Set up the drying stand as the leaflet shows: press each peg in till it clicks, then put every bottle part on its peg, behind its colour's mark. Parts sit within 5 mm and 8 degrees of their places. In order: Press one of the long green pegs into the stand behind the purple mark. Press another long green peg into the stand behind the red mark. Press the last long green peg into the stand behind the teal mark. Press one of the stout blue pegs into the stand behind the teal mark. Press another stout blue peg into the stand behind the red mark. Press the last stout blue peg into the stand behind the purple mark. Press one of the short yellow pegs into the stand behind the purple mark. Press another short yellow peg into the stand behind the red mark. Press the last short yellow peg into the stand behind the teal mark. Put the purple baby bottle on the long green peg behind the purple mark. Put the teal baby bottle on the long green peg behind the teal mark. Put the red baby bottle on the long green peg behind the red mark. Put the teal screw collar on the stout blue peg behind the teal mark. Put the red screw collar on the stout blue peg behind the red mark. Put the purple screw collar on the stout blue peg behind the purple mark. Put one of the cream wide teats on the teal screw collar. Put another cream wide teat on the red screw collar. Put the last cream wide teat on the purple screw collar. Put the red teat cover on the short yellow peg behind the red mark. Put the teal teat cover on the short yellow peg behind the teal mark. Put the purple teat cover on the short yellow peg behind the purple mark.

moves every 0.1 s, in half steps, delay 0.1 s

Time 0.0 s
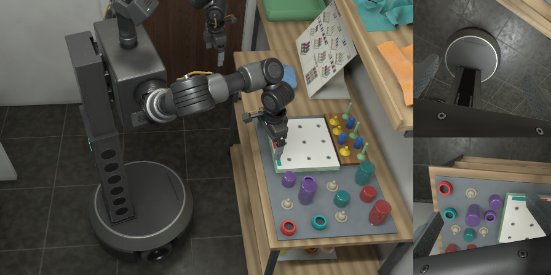C550 R557783478500600500462500593110e497710460 L516796605500600500538500407110e466699643

hold
B500500502
B501500508
B502500517
B504500526
R501500504 L501500504 B505500535
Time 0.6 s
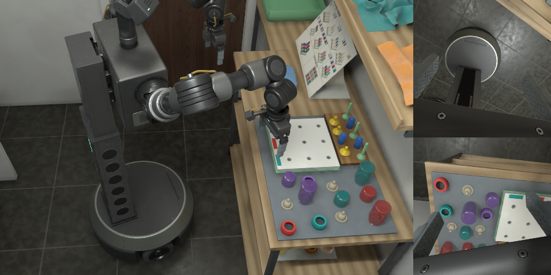C550 R561783483500600500459500591110e499710462 L515796607500600500541500409110e465699644

B506500543
R501500504 L500500503 B506500549
R500498503 B507500556
B508501562
L497500503 B509501568
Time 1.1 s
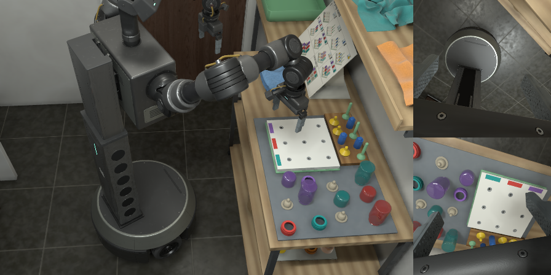C550 R579783514500600500442500581110e525710483 L509796627500600500558500419110e451699653

R501500504 B510501572
B510501575
B511501579
B511501582
B511501582
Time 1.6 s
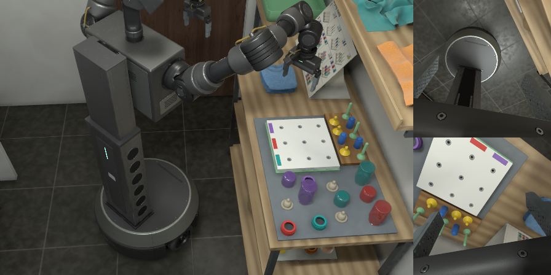C550 R593783558500600500423500564110e546710510 L496796649500600500577500436110e436699659

B511501584
B511501583
B511501581
B510501578
B510501575
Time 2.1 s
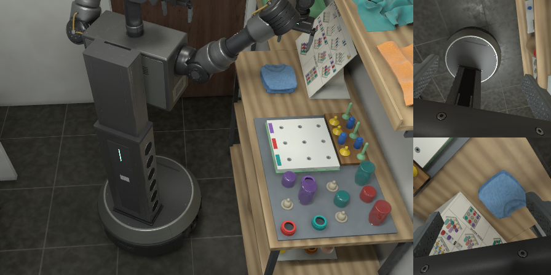C550 R593783619500600500406500534110e566710561 L471796672500600500594500466110e409699660

B510501572
B509501567
B508501562
B507501555
B506501548
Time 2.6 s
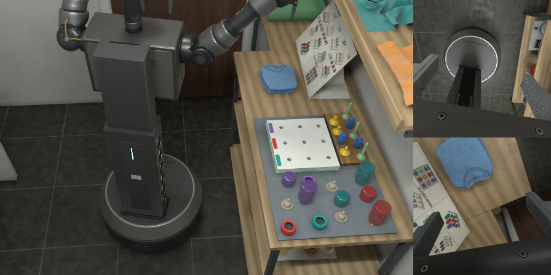C550 R582783657500600500401500512110e568710592 L451796682500600500599500488110e395699657

B505501541
R501500496 L501500499 B504501533
B503501525
B502501517
R501498496 L503498497 B501501508
